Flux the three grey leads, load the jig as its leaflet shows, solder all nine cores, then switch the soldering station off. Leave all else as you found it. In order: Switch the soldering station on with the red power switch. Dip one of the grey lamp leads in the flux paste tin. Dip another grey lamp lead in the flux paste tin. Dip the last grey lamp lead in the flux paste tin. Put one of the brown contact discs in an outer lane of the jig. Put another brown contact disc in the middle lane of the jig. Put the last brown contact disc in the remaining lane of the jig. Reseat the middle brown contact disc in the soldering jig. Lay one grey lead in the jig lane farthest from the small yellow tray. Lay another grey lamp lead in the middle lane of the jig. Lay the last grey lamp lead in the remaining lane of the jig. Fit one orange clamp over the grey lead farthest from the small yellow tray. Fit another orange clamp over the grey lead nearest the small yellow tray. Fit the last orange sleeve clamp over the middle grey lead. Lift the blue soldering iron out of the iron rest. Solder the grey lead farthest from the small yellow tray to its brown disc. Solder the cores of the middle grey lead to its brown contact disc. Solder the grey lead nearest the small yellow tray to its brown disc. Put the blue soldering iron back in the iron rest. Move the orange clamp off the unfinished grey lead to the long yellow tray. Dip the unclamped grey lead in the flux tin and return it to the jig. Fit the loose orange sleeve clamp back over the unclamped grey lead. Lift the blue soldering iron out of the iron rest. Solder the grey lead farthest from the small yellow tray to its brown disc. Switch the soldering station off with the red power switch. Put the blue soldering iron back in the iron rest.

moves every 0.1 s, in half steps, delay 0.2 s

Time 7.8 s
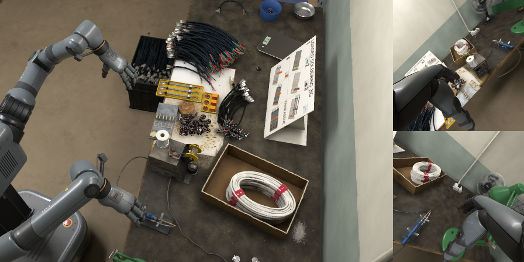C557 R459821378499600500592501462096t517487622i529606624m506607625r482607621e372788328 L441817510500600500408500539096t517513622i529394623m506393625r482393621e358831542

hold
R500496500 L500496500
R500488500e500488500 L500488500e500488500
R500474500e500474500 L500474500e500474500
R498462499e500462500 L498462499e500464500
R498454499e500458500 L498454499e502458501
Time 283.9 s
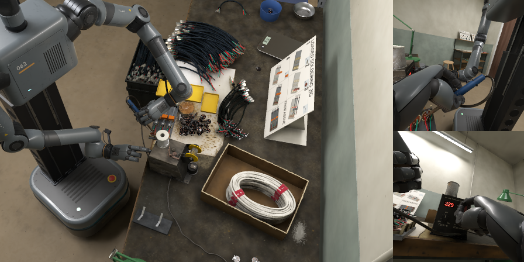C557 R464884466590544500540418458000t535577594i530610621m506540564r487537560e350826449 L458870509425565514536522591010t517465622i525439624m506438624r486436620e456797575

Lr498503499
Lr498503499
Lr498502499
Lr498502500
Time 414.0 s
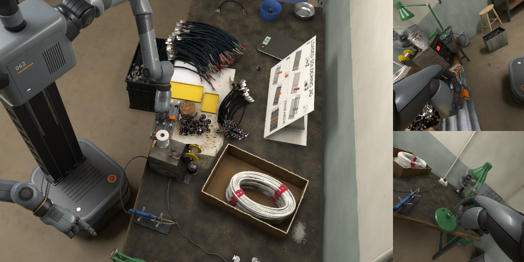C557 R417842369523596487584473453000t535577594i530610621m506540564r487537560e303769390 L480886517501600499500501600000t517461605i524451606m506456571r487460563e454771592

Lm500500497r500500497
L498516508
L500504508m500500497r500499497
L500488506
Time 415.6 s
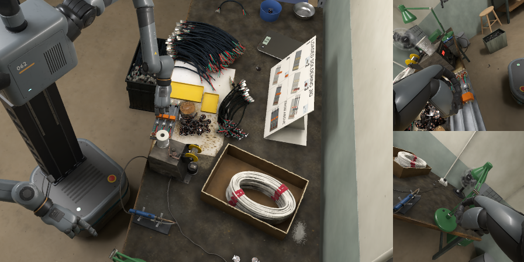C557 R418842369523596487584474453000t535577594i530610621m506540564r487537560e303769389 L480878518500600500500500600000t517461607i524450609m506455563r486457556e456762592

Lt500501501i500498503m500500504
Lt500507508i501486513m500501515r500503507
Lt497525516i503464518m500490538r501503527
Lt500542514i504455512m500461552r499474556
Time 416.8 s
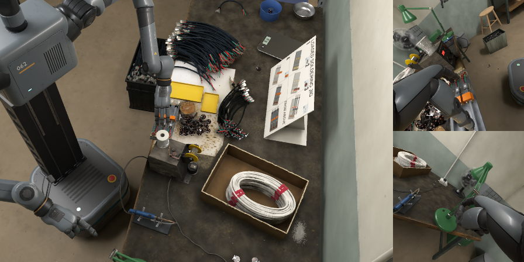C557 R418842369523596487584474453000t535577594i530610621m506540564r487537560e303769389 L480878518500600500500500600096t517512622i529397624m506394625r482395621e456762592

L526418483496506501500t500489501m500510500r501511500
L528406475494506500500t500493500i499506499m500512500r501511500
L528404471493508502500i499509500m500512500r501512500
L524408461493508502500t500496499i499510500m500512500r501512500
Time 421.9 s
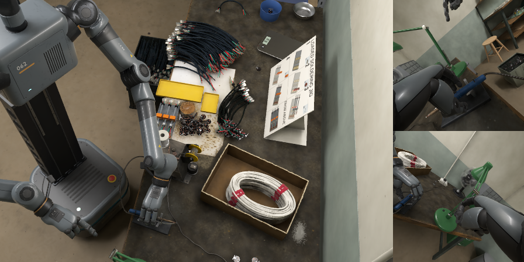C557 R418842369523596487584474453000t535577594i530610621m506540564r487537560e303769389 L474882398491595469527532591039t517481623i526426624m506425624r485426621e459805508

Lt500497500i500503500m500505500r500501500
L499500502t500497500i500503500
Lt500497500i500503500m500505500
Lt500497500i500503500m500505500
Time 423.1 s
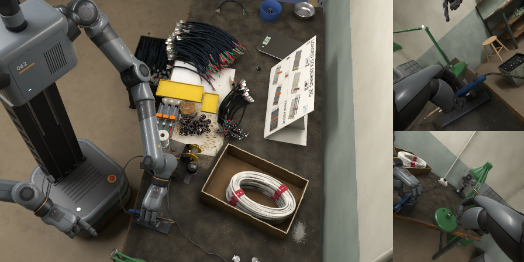C557 R418842369523596487584474453000t535577594i530610621m506540564r487537560e303769389 L474882398491595469527532591019t517470624i525435624m506434625r485429621e459805508

Lt505464482i498522491m500511495r500506498
Lt504469484m500510495r500505499
Lt504473486i498522490m500512495r500504499
Lt503479490i498520492m500509497r500504499
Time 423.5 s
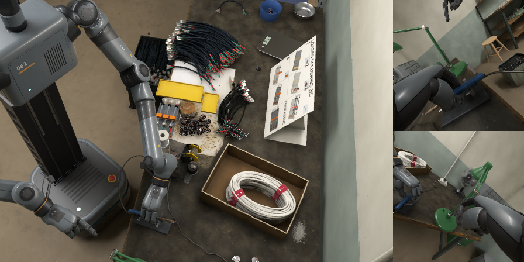C557 R418842369523596487584474453000t535577594i530610621m506540564r487537560e303769389 L474882398491595469527532591000t518456619i525441623m506440622r486435620e459805508

L500498500502500501500t504478489i498520491m500509497
Lt504476488i498521491m500509497
Lt504475487m500509496
Lt503481491i499516494m500507497
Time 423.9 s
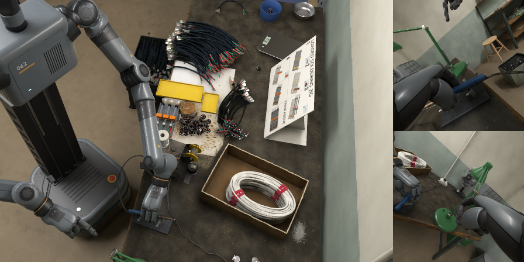C557 R418842369523596487584474453000t535577594i530610621m506540564r487537560e303769389 L474882398491595470527531591000t517457620i525442623m506442623r486436620e459805508

L500500500t501493497i500505498m500502499r500501500
Lt500501500i500499500m500499500r500499500
Lt500501500i500499500m500498500r500498500
Lt500501500i500499500m500498500r500497500
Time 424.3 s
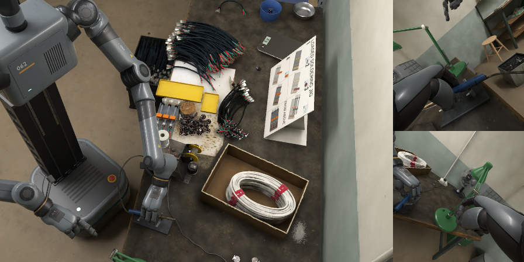C557 R418842369523596487584474453000t535577594i530610621m506540564r487537560e303769389 L474883398491595470527531591001t517458620i525441624m506442623r486436620e459805507

Lt500501500i500498500m500497500r500497500
Lt500507501i501494500m500494501r499494500
Lt500517502i501487500m500490501r499490501
Lt500520502i501489500m500491501r499493501
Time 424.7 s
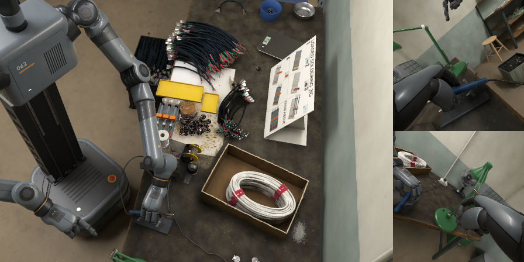C557 R418842369523596487584474453000t535577594i530610621m506540564r487537560e303769389 L474882398491595470527531591006t517461621i525438624m506439623r486433620e459805507

Lt500518502i500495501m500493501r500497501
Lt500507501r500501500
Lt500499500r500502500
Lt500496500
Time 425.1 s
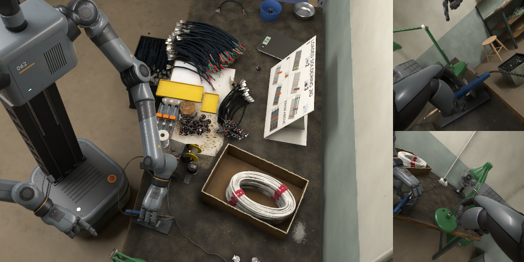C557 R418842369523596487584474453000t535577594i530610621m506540564r487537560e303769389 L474882398491595470527531591038t517482623i526427624m506428624r485425621e459805507

hold
hold
L499502502
hold
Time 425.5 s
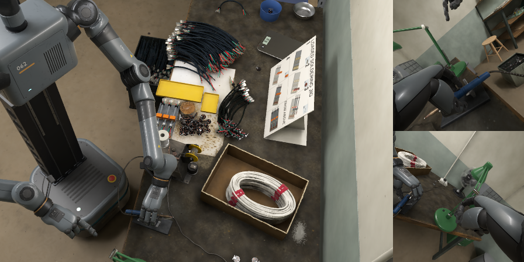C557 R418842369523596487584474453000t535577594i530610621m506540564r487537560e303769389 L474882398491595470527531591035t517479623i526428625m506427625r485427621e459805507

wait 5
L500498500
hold
L500498500
hold
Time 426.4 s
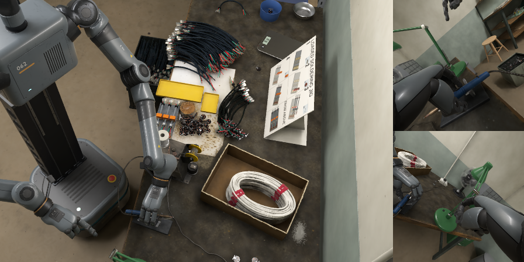C557 R418842369523596487584474453000t535577594i530610621m506540564r487537560e303769389 L474882398491595470527531591035t517479623i526428625m506427625r485427621e459805508

hold
hold
L501498502499496496500
L499494504498492493500
L496492507498490493500
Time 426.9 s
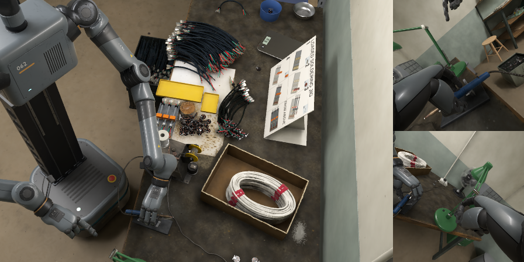C557 R418842369523596487584474453000t535577594i530610621m506540564r487537560e303769389 L474882398492595470527531591035t517479623i526428625m506427625r485427621e459805509

L492492506498490493500
L493494504498492493500e503506524
L494496505498492493500
L497498503
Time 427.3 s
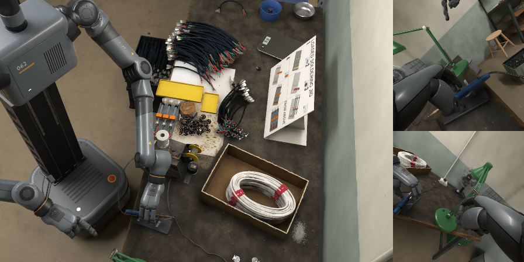C557 R418842369523596487584474453000t535577594i530610621m506540564r487537560e303769389 L473881399499595468522531593035t517479623i526428625m506427625r485427621e460807515

hold
hold
L500500500
Lt500498500i500503500m500503500r500502500
Lt500492500i499506500m500505500r501508500
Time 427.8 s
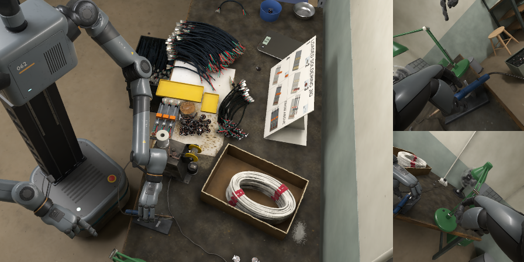C557 R418842369523596487584474453000t535577594i530610621m506540564r487537560e303769389 L473880400502595468521531593035t517479623i526428625m506427625r485427621e460808516

Lt500494500m500505500r500504500
Li499506500m500505500r500504500
Lt500497500m500505500r500504500
Lt500497500
Lt500499499i500503499m500501499
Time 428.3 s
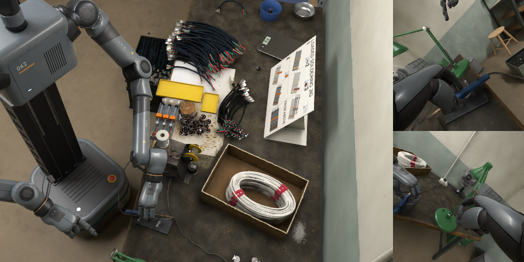C557 R418842369523596487584474453000t535577594i530610621m506540564r487537560e303769389 L473880400502595468521531593022t517473623i525435625m506434625r486433621e460808516

Lt500491498i500506498m500503499
Lt500499500i500501500m500501500
Lt500493499i500504499m500502500r501506500
Lt501487496i499509497m500504498
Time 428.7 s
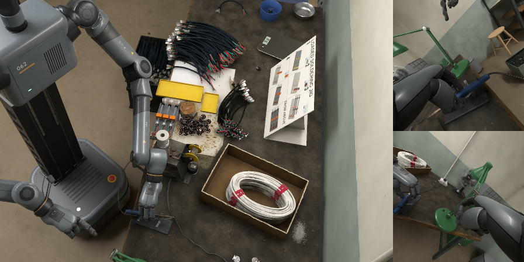C557 R418842369523596487584474453000t535577594i530610621m506540564r487537560e303769389 L473880400502595468521531593015t517470623i525438624m506437624r486436621e460808516

Lm500504498
Lt501489497i499507498m500504499r500502499
Lt501491498i500506499m500503500r500502499
Lt501492498i500505499m500502500
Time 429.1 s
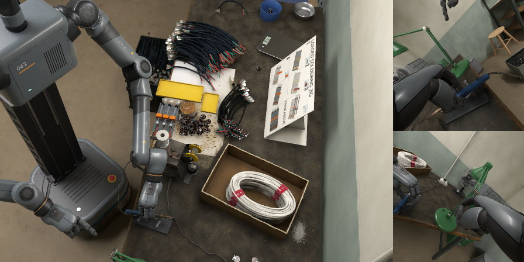C557 R418842369523596487584474453000t535577594i530610621m506540564r487537560e303769389 L473880400502595468521531593013t517469623i525439624m506438624r486439621e460808516

Lt501494498i500504499r500501500
hold
hold
Lt501492498r500502499
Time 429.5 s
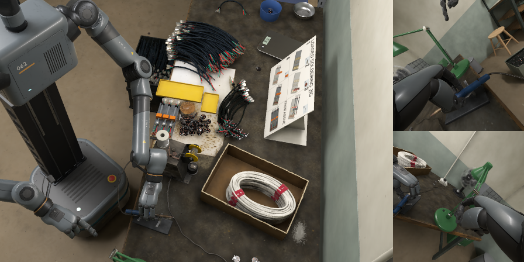C557 R418842369523596487584474453000t535577594i530610621m506540564r487537560e303769389 L473880400502595468521531593014t517470623i525439625m506438625r486439621e460808516

Lt502481494i499511496m500505498r500503499
Lt504468487i499518493m500509496r500505498
Lt505463483i498521491m500511495r500506498
Lt505463482i498522490m500512495
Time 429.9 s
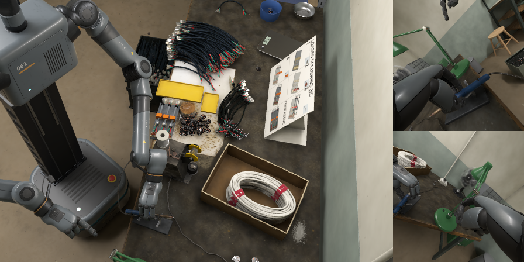C557 R418842369523596487584474453000t535577594i530610621m506540564r487537560e303769389 L473880400502595468521531593012t517468623i525439624m506439624r486440621e460808516

hold
Li498523490
hold
hold
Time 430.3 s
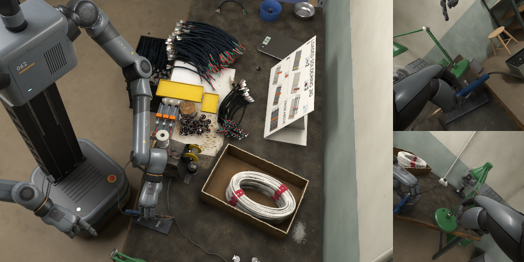C557 R418842369523596487584474453000t535577594i530610621m506540564r487537560e303769389 L473880400502595468521531593012t517467623i525439624m506439625r486440621e460808516

hold
L500482500
L500464500
L501450502502500501500
L502440507504502499500
L503422518513506500500
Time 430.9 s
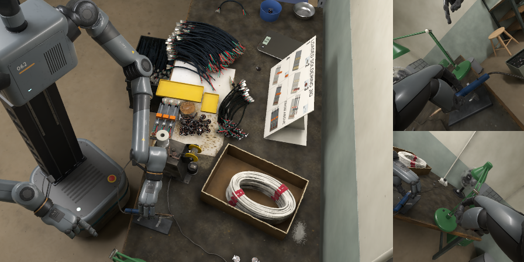C557 R418842369523596487584474453000t535577594i530610621m506540564r487537560e303769389 L473874400501595469521530593012t517467623i525439625m506439625r486440621e461808519

L504408528521510500500
L507400533525510501500
L505402539525510501500e552444516
L504408549524512503500
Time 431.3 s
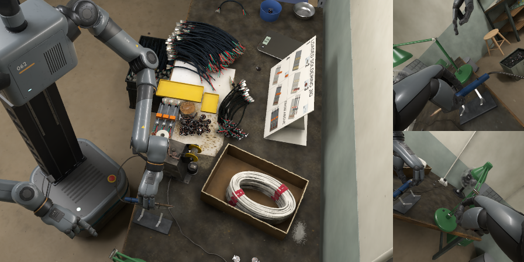C557 R418842369523596487584474453000t535577594i530610621m506540564r487537560e303769389 L474856406500598481526518595012t517467623i525439625m506439625r486440621e468801524

L507416561522512505500
L508432576519510508500
L506448590516508509500
L507470600511506512500
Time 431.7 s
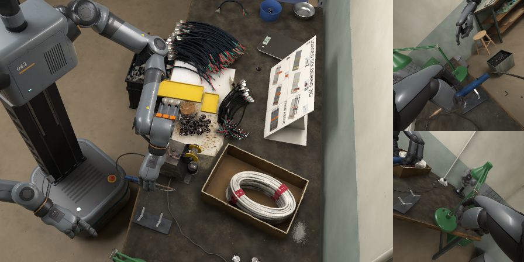C557 R418842369523596487584474453000t535577594i530610621m506540564r487537560e303769389 L475839418497600496533505594012t517467623i525439625m506439625r486440621e477791531

L508486605507504512500
L509498607504502514500
L507502607504502516500
L507506609502502515500
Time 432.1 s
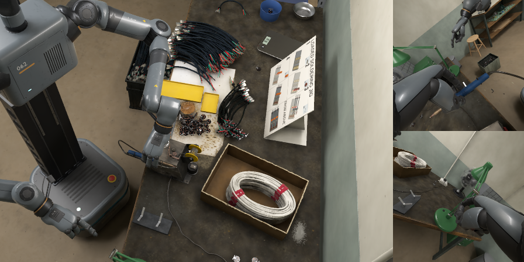C557 R418842369523596487584474453000t535577594i530610621m506540564r487537560e303769389 L476834440489599501535503594012t517467623i525439625m506439625r486440621e478786549

L507506607502502515500
L509504607502502515500
L508504609504502516500m500513494
L505508608504502516500
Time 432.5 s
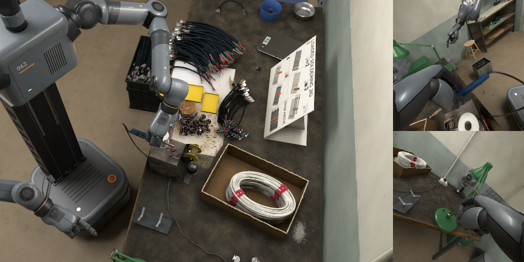C557 R418842369523596487584474453000t535577594i530610621m506540564r487537560e303769389 L478835463479598502535506593012t517467623i525439625m506439625r486440621e473779567

L499514604503502518500
L489524599503502524500
L476534591505504533500e476490530
L466544576503504537500e483508516
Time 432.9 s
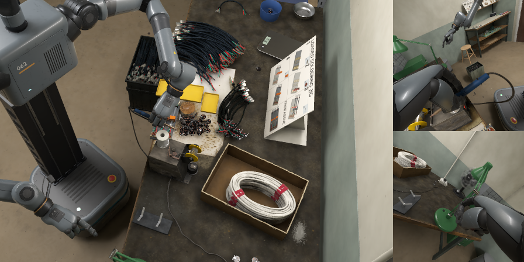C557 R418842369523596487584474453000t535577594i530610621m506540564r487537560e303769389 L477838485466594504536509593012t517467623i525439625m506439624r486440621e467771580

L459550559503504537500
L453554544505504537500
L451556537505506537500
L452562533506506535500
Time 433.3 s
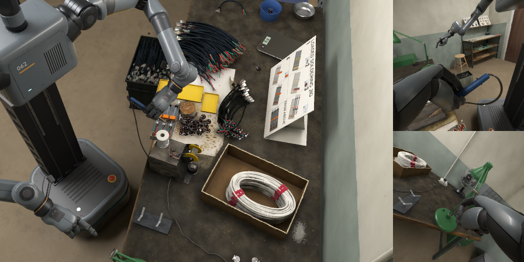C557 R418842369523596487584474453000t535577594i530610621m506540564r487537560e303769389 L468848499443582508535516592012t517467623i525439625m506439624r486440621e463776582

L458566529505504531500
L472562517504502520500
L488550507
L498530501
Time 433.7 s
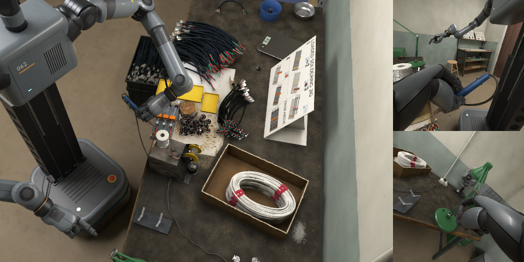C557 R418842369523596487584474453000t535577594i530610621m506540564r487537560e303769389 L459861505426567512533520592012t517467623i525439625m506439624r486440621e460788578

hold
hold
hold
hold
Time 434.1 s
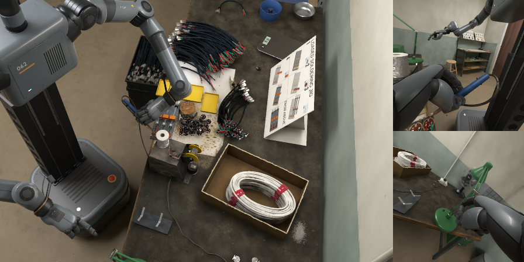C557 R418842369523596487584474453000t535577594i530610621m506540564r487537560e303769389 L458865505426567512533520592012t517467623i525439625m506439624r486440621e460790577

R499502502
R500512506502496501500
R503528518508492502500
R507546533514486502500e506532506
R510564549518480501500e509550513
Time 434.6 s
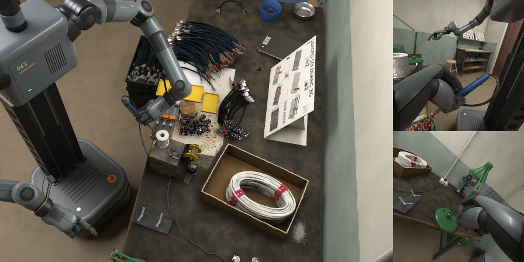C557 R418844370523597489585475454000t535577594i530610621m506540564r487537560e303771389 L459865505427567512533520592012t517467623i525439625m506439624r486440621e460790577

R513578567521476498500e511562518
R520584586525472493500e516570522
R525586602527468487500e520578529
R531584618527466479500e524584539
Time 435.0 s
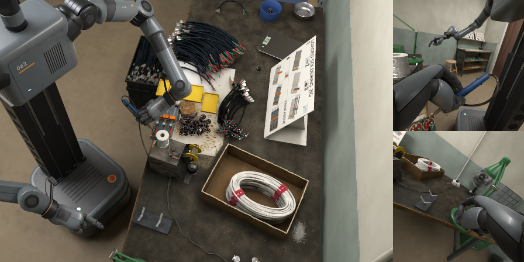C557 R421858383524597506591480464000t535577594i530610621m506540564r487537560e306783393 L459865505427567512533520592012t517467623i525439625m506439624r486440621e460790577

R538574629528470469500
R544564637526476462500e534588559
R548552638522484456500e538584568
R550538637517492451500e541580577
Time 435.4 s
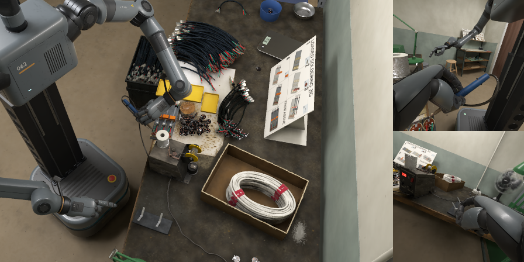C557 R429875409536587532593468481000t535577594i530610621m506540564r487537560e312802403 L459864505427567512533520592012t517467623i525439625m506439624r486440621e460790577

R552526631511502451500e544574582
R551516620506514454500e545564585 Lt506464483m500513493
R549508607503524457500e547552587
R544504595498530464500e547542587
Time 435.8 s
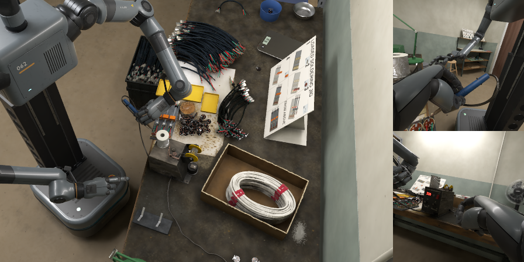C557 R441882438563565542577440478000t535577594i530610621m506540564r487537560e322818420 L459865505427567512533520592012t517467623i525439625m506439624r486440621e460790577

R538502583496532474500e544532582
R530500572495534482500e540524575
R524500559493534488500e536516567
R518498550494530492500e532510558
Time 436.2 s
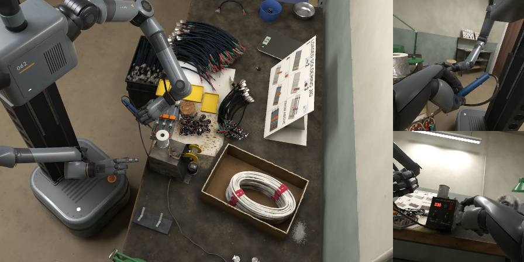C557 R451882456584548524554423465000t535577594i530610621m506540564r487537560e332825437 L459865505427567512533520592012t518468623i525439625m506439624r486440621e460790577

R513498540495524496500e526506546
R508500528496518501500e519502533
R504500516496512501500e510502522
Re505500510
